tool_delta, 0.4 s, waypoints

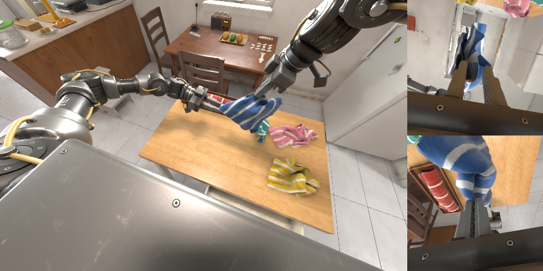R 186 303 362, -28 94 21, -38 9 -92, 3. L 64 434 424, 91 18 -36, 37 0 93, 24. Base. Camera 1521, 0 84 54, 100 0 0

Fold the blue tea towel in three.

R500500500500500500499 L497498522500499500500 B500500500
